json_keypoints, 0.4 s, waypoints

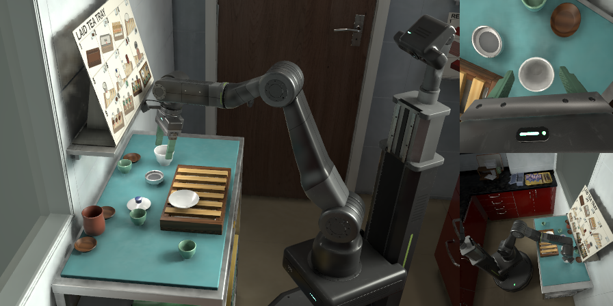R 437 -468 70, 21 0 -98, 0 -100 0, 84. Base. Camera 884 890 927, -39 -76 -52, -90 44 2
{"arm": {"points": [411.5, -467.8, 187.1, 436.4, -416.0, 69.6, 436.8, -520.0, 69.9]}, "base": [0.0, 0.0, 0.000]}

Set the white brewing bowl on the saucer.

{"arm": {"points": [410.6, -468.7, 176.4, 436.1, -416.2, 59.4, 436.5, -520.2, 59.0]}}
